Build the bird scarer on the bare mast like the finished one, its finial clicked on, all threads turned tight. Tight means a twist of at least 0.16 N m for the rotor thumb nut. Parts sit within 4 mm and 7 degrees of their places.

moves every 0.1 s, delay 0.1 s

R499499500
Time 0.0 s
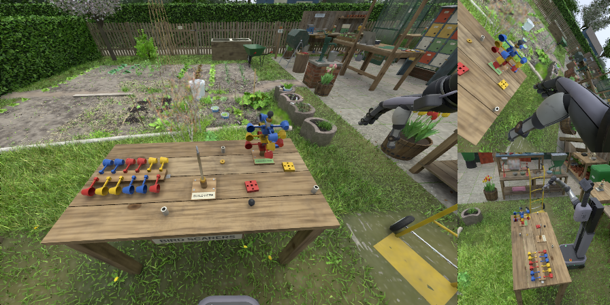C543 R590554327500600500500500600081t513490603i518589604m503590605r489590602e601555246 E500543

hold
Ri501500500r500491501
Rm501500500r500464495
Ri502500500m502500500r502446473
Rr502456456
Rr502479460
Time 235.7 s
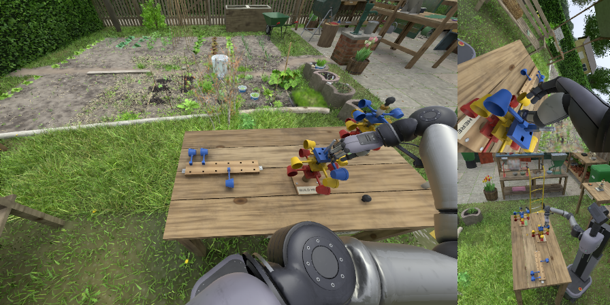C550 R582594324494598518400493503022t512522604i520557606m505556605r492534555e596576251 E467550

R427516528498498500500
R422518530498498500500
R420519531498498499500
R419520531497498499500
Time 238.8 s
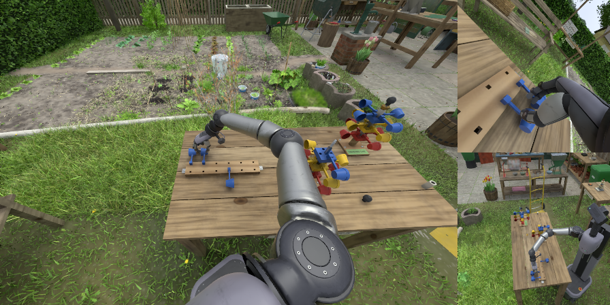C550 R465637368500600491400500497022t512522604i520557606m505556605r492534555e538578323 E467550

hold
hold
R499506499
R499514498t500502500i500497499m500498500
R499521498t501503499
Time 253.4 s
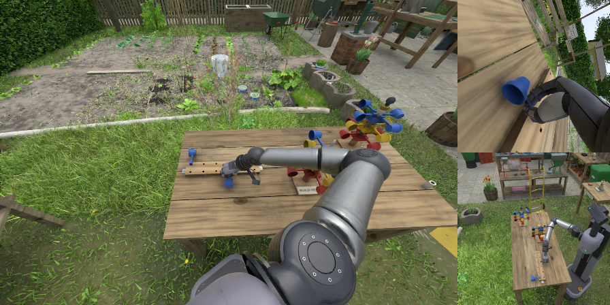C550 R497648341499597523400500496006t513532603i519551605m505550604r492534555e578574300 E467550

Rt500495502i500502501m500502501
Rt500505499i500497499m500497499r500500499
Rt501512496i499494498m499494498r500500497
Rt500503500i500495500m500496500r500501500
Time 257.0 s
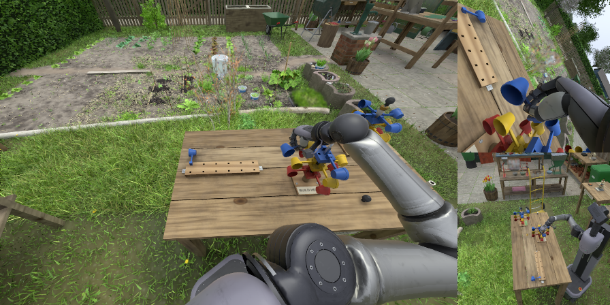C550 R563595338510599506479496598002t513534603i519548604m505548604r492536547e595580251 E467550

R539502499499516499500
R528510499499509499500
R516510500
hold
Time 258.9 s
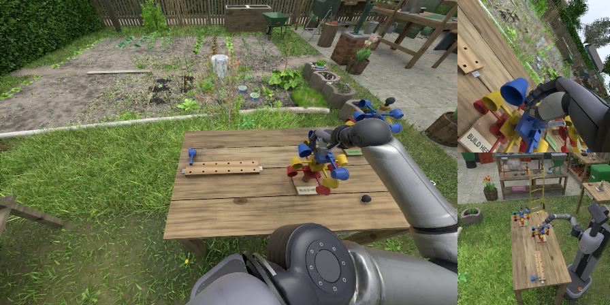C550 R572599337505600505490495599002t512534603i519548604m505548604r492536547e595581245 E467550

R498505500500500495500
R498502500
hold
hold
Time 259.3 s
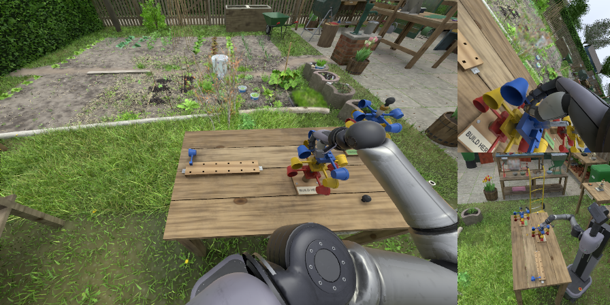C550 R572601337510599505490496599002t512534603i519548604m505548604r492536547e595581245 E467550

hold
R498502500501501499500
R498505500501502498500
R497507500501503498500
R497508501500503498500t500507497i500496499m500496499
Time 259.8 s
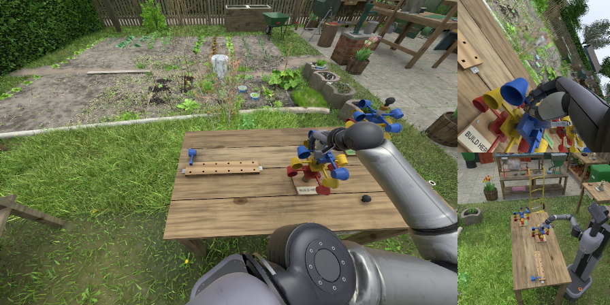C550 R572602337511599506491495599002t512534603i519548604m505548604r492536547e595581244 E467550

R498506501500503499500t500502500i500499500m500499500
Rt500499500i500501500m500501500
Rt500498500i500502500m500502500
Rt500497500i500504500m500503500
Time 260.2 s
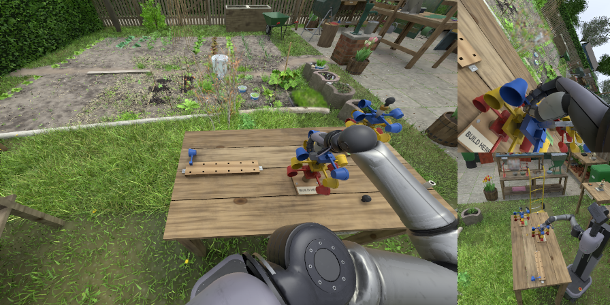C550 R572604338512599506494495600004t512532604i519549605m505549605r492536547e595581244 E467550

Rt500496500i500505500m500504500
Rt500492500i500505500m500505500r500499504
Rm500505500
Rt501494501i501502501r500499504
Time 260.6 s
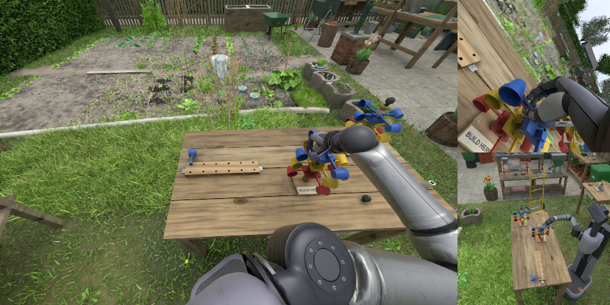C550 R572604338512599506494495600017t512526604i519555604m505555605r492535550e595581245 E467550

Rr500499504
Rr500499504
Rt500499500
Ri500501500r500500502
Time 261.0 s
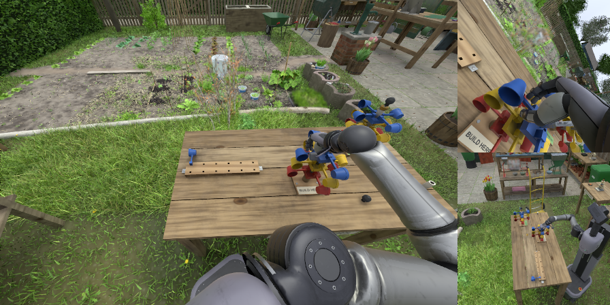C550 R572604338512599506494495600022t513522604i520556605m505556605r492534555e595581245 E467550

hold
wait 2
R498492500
R496483500
R489472500500499500500
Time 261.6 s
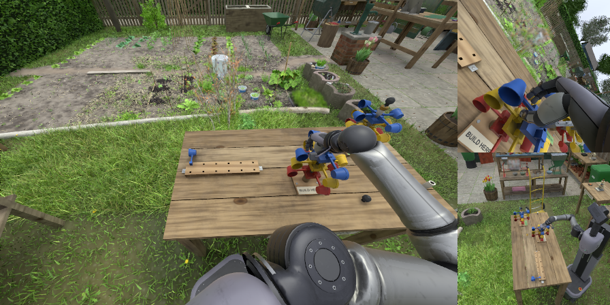C550 R572603338512599506494495600022t513522604i520557605m505556605r492534555e595580245 E467550

R481466501499497500500
R466470506498492500500
R451479511496487501500
R435492516495480501500
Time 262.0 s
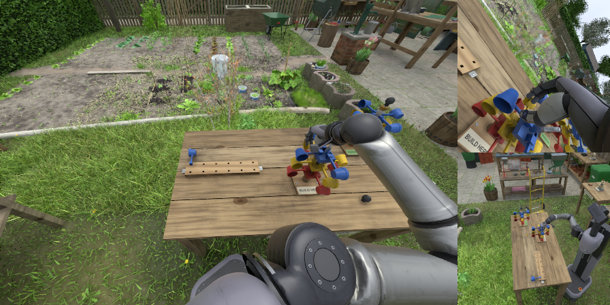C550 R566594339512599505490496599022t513522604i520557605m505556605r492534555e596578253 E467550

R423504518494475502500
R417515518494470503500
R415523517494468503500
R416529517494467503500
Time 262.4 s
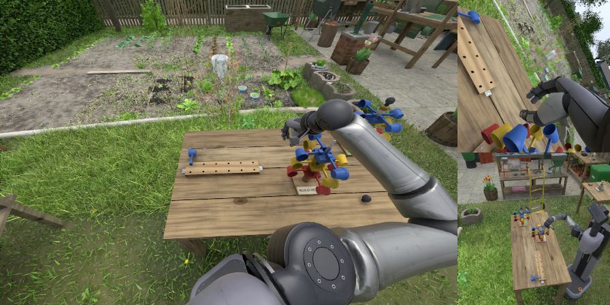C550 R543595344509600502464501593022t513522604i520557605m505556605r492534555e594574270 E467550

R417533516494467503500
R418535517495467503500
R418536517496467503500
R418535518496468504500
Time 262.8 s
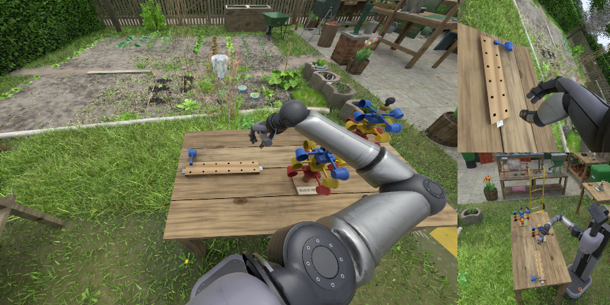C550 R518605349506600498433506574022t513522604i520557605m505556605r492534555e587571289 E467550

R417534518497469504500
R417533519497469504500
R417531520498470504500e437503556
R417530521498470504500e429508550
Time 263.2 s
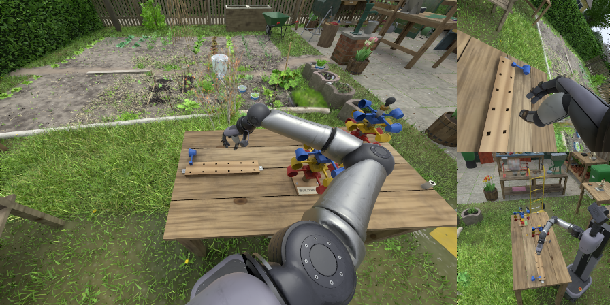C550 R492616355504600495412506548022t513522604i520557605m505556605r492534555e571570308 E467550

R416528522498471504500e421514545
R416526523498471504500
R418525522499472504500
R429528518499476504500
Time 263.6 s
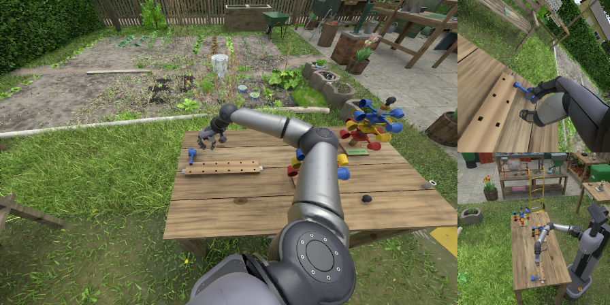C550 R467624362502600493402504518022t513522604i520557605m505556605r492534555e545574321 E467550

R444531514499481504500
R464532509500488503500
R481529504
R492520501501497501500
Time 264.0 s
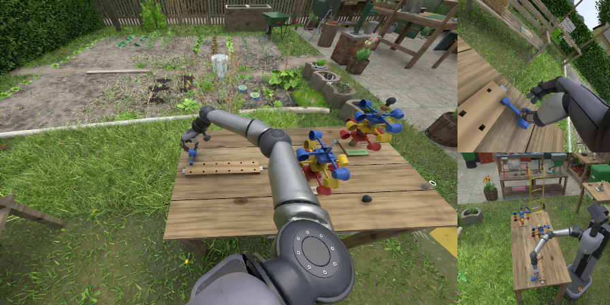C550 R450634367500600491400500498022t513522604i520557605m505556605r492534555e526580323 E467550

hold
hold
hold
hold
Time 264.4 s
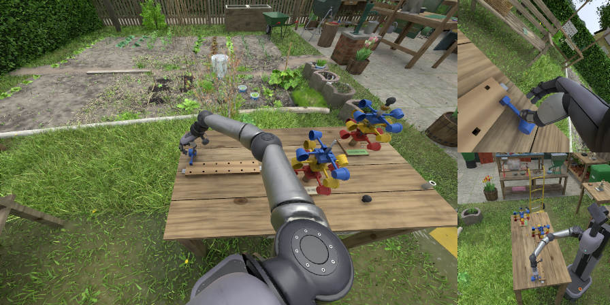C550 R449638367500600492400500496022t513522604i520557605m505556605r492534555e524582323 E467550

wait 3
R500499498
R501499498
hold
hold
R500499499
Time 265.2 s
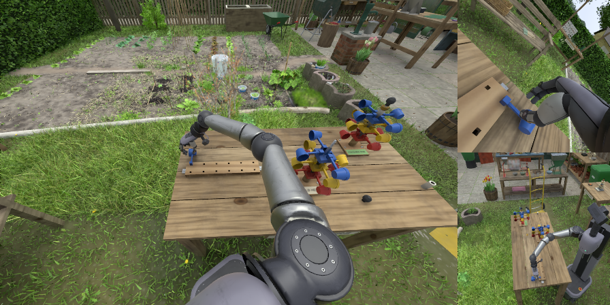C550 R449638367500600492400500496022t513522604i520557605m505556605r492534555e525582323 E467550

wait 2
R500506498
R500513498500501500500t500503500i500497500m500498500
R501521498t500504499m500499500
R501524498t500502500m500498500
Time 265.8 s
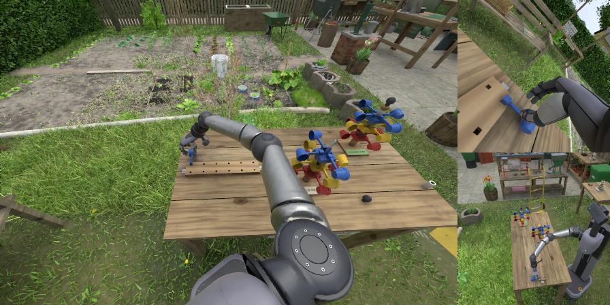C550 R449640367500600492400500496020t513523604i520556605m505556605r492534555e524583323 E467550

R501522499t500504499i500498499
R500519499t500500501i500499500e495513497
R500512499t500503499i500498499m500499499
Rt501508498i499496499m500496499r500500498
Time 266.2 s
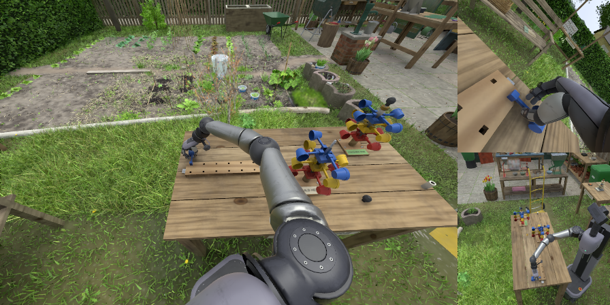C550 R450647367500600492400499497016t513526604i520553605m505554605r492534555e523587322 E467550

Rt500499500i500501500m500500501r500499500
Rt500500501i500498501m500498501r500500501
Rt499500502i500498501m500497501r500500501
Rt500502501i500496500m500495500
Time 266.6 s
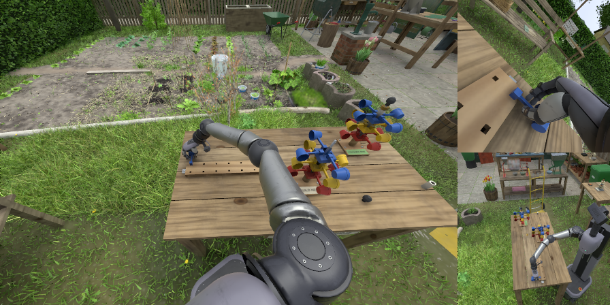C550 R450648367500600492400500497011t513528604i520551605m505552605r492534556e523587322 E467550

Rt500504500i500495500m500495500
Rt500506500i500495500m500495500
Ri500495500m500495500
Rt500502499i500499499m500499499
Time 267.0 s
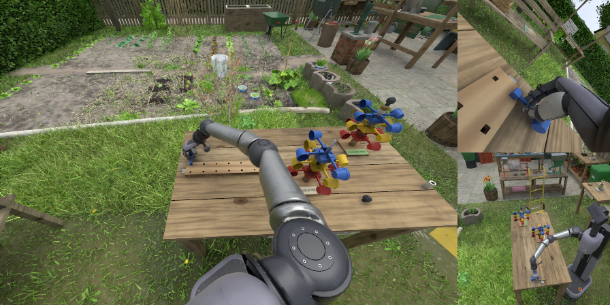C550 R450648367500600492400499497004t513531605i520547606m505547606r492534555e523587322 E467550

Rt501507497i499497498m500497498r500500499
Rt501512495i498495498m499495497r500500497
Rt502515494i498493498m499494497
hold
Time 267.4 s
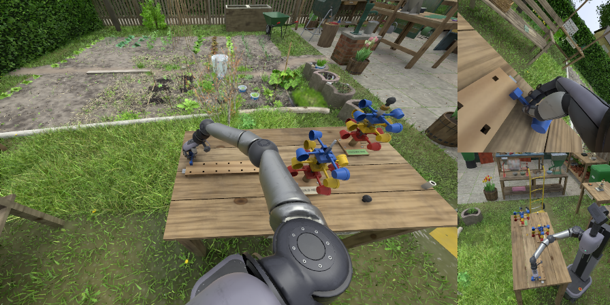C550 R450648367500600492400500497002t513533604i519547606m505547605r492534553e523587322 E467550

R500494499t501513495i499492497m500493497r500500498
R500489499r500500498
R500483499r500500498
R500480499
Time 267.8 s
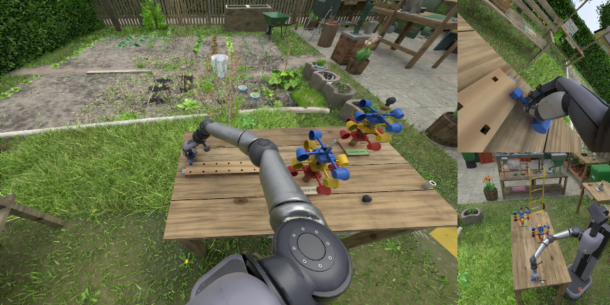C550 R450647367500600492400499497001t513533604i520546605m506546605r492534551e523586322 E467550

R500477499r500500498
R499476498
R499481499
Rr500501498
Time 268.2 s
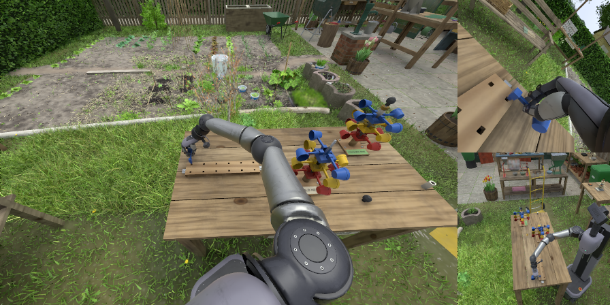C550 R450640367500600492400499497001t513532604i520546605m506546605r492534549e525583323 E467550

hold
hold
hold
R501491498r500501499
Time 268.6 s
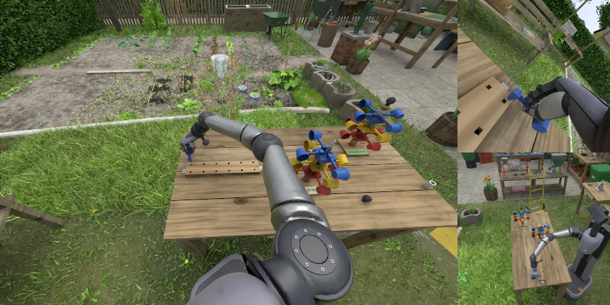C550 R450638367500600492400500497001t513532604i520546605m506546605r492535548e525582323 E467550

R504482498500502500500
R515473497500507499500
R528467495500513498500
R546462492501520498500e565478493
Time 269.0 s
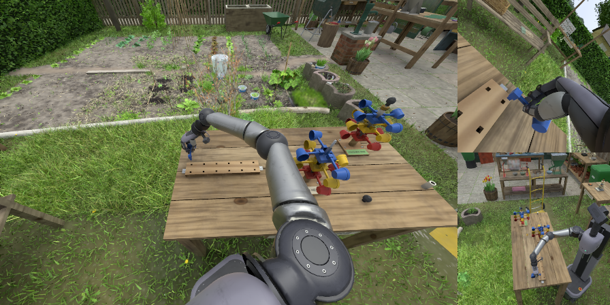C550 R453632366500600492400501503001t513532604i520546605m506546605r492536547e532578323 E467550

R559458490501526498500
R567456488501530498500
R570455488501532498500
R572456487501532498500
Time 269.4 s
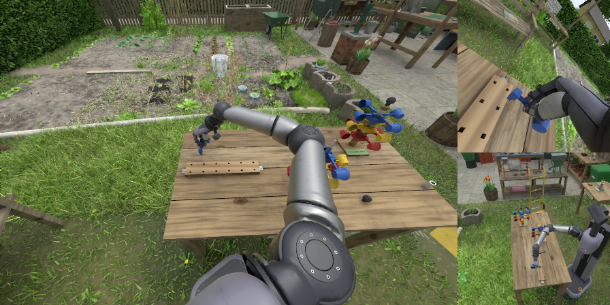C550 R472619364500600493405502532001t513532604i520546605m506546605r492536547e554570318 E467550

R573458488501532497500
R575460489501531497500
R576463489501531497500
R577465490501530498500
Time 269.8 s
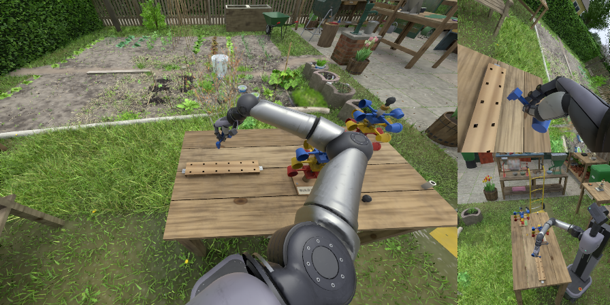C550 R495607361501600495421504561001t513532604i520546605m506546605r492536547e573568306 E467550

R578467491501529498500
R580469492501528498500
R580471492502527498500
R581473492502526498500e527511456
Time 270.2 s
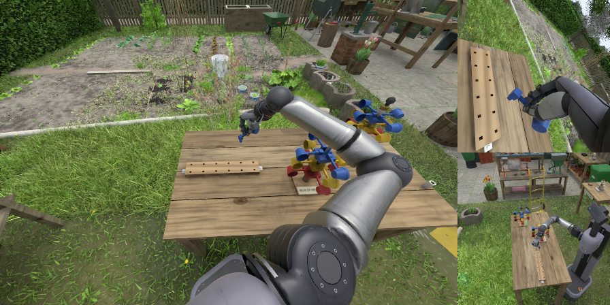C550 R520597359501600496444504582001t513532604i520546605m506546605r492536547e585571291 E467550

R582475492502525498500
R583478492501524498500
R583480492502523498500
R584483491502522498500
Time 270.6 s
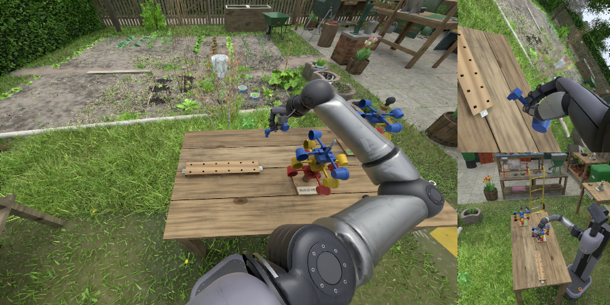C550 R546590356502600498467502594001t513532604i520546605m506546605r492536547e592575279 E467550

R584486491502521498500
R584489490502519498500
R584492488502518498500
R583496486503515498500
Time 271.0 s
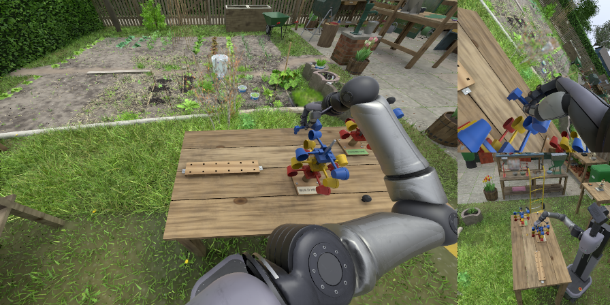C550 R572586354503600500488500599001t513532604i520546605m506546605r492536547e594578268 E467550

R581500482503513498500
R573506474504507498500t502513495m499493496
R562512467504503498500
R541518466503499498500
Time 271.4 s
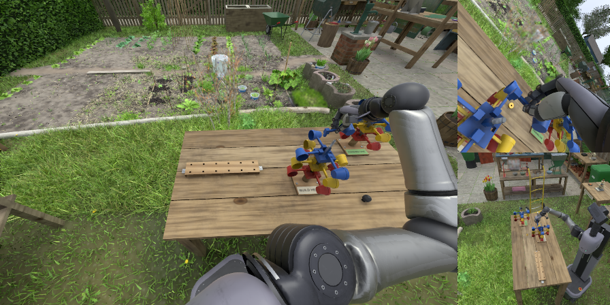C550 R598588345505600504498496600001t513532604i520546605m506546605r492536547e595582258 E467550

R521523470502497498500
R503524480
R493521489501498499500
R491515495
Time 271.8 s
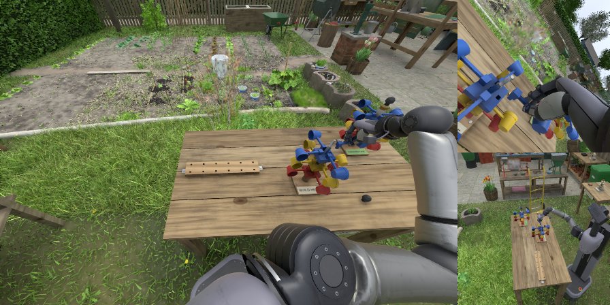C550 R601594339506600506496495600001t513532604i520546605m506546605r492536547e594586249 E467550

hold
hold
hold
hold
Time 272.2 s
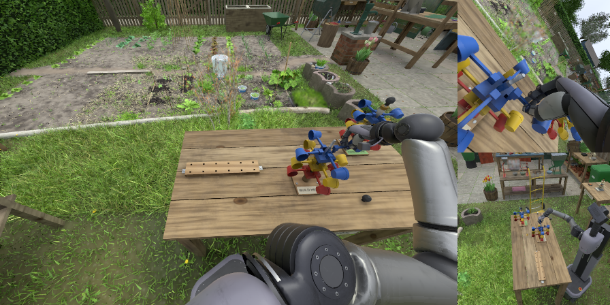C550 R600596339506600506495494600001t513532604i520546605m506546605r492536547e594587247 E467550

hold
hold
R498499501
hold
R498499502
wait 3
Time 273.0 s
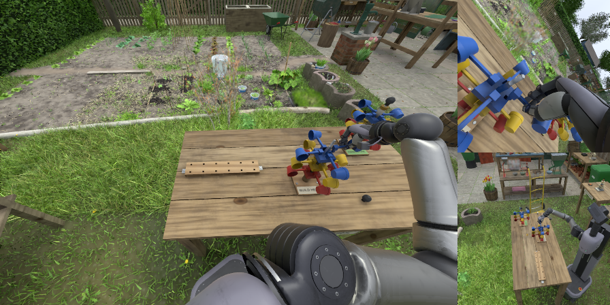C550 R599596339506600506495494600001t513532604i520546605m506546605r492536547e594587247 E467550

hold
R498503501499499501500
R498505501497498502500
R498506502
R499506501
R498505501
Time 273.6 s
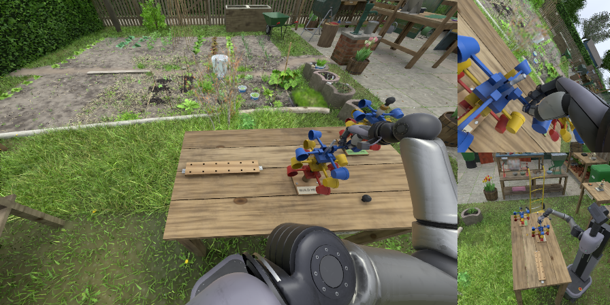C550 R599598339504600504494497600001t513532604i520546605m506546605r492536547e594587248 E467550

R498504500
R499504500500500503500
R500504500500500505500
R500504500500500505500
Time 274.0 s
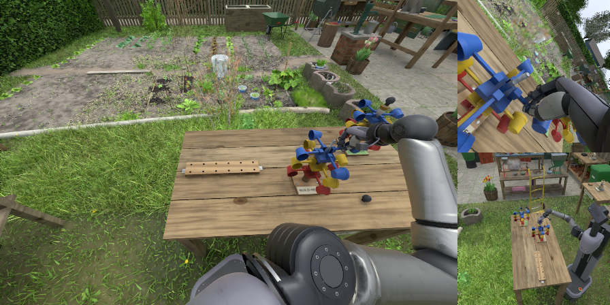C550 R599600339503600503494497600001t513532604i520546605m506546605r492536547e594587248 E467550

hold
hold
hold
hold
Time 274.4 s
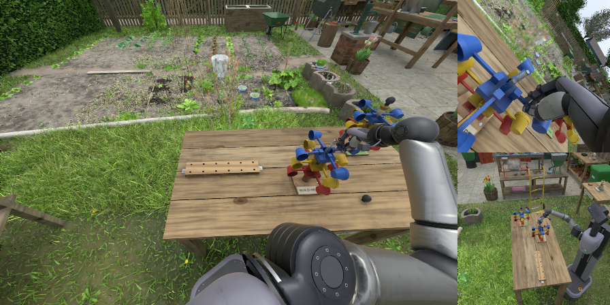C550 R599600339499600503494497600001t513532604i520546605m506546605r492536547e594588248 E467550

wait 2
R499502500500500501500
R499504500499500503500
R500507500499501504500
R500507500t501510497i499495498m499495498
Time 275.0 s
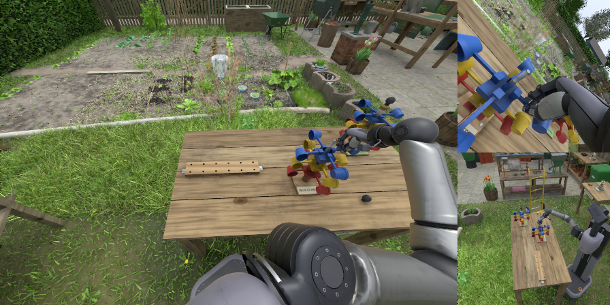C550 R599601339497600503494497600001t513532604i520546605m506546605r492536547e593588248 E467550

R500505500500501502500t500503499i500498499m500498499
Rt500499500i500501500m500501500
R499501500t500498500i500502500m500502500
Rt500497500i500504500m500504500
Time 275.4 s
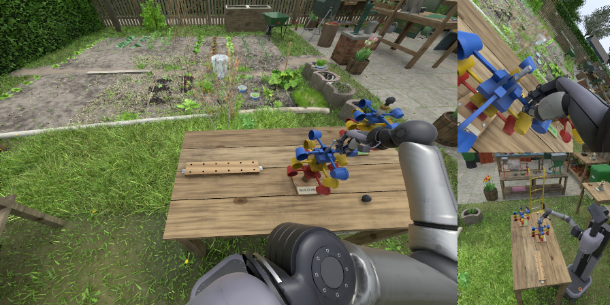C550 R600603339495600503495497600004t513530605i520547605m506547605r492536547e593589248 E467550

Rt500496500i500505500m500504500
Rt500493500i500509500m500508500r500499504
Ri500507500r500498505
Rr500498506
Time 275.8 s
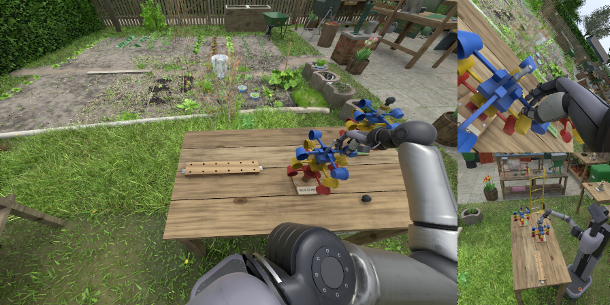C550 R600603339495600503495497600016t513525605i520554605m506553605r492535548e593589248 E467550

Rt500498500r500499505
hold
Rr500500502
hold
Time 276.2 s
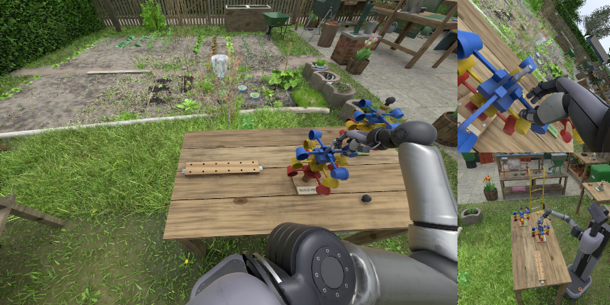C550 R600603339495600503495497600022t513522605i520557605m506556605r492534555e593589248 E467550

Rr500500501
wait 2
R499494500e500501504
R500487500e501499506
R503476500e502495509
R506467500499500501500t500496500i500504500m500504500
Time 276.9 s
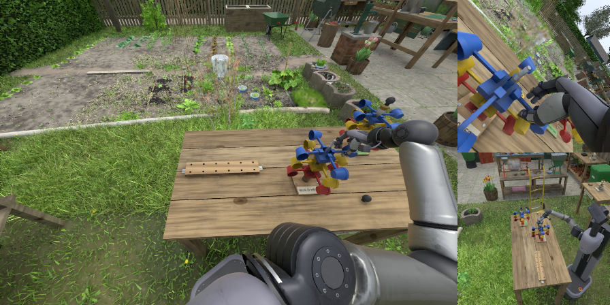C550 R600601339495600503495497600022t513522605i520557605m506556605r492534555e593589249 E467550

R507458500t500490500i500509500m500510500
R506453500
R503457500500500500500
R501467500
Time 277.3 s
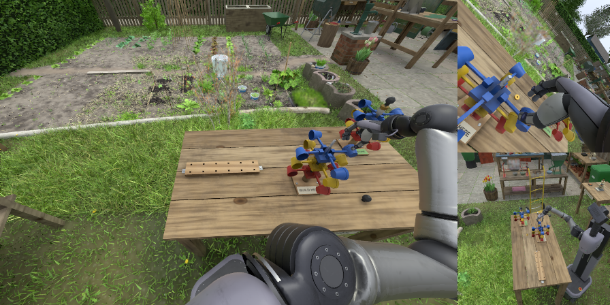C550 R602589339494600502495498600038t513514605i520565605m506565605r492534555e595583254 E467550

R499480500
hold
hold
hold
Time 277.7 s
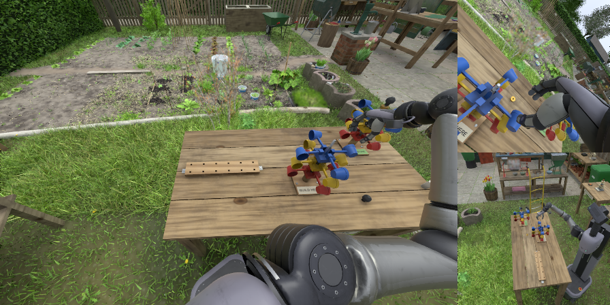C550 R602582339494600502495497600041t513513605i520566605m506566605r492534555e595581255 E467550

hold
B500499500
B498495498
B494486494
B488474490
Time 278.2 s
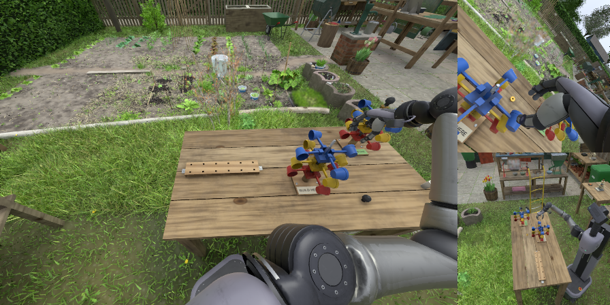C550 R603582339494600502495497600041t513513605i520566605m506566605r492534555e597581255 E467550

B484463486
B480455482
B477448479
B474443478
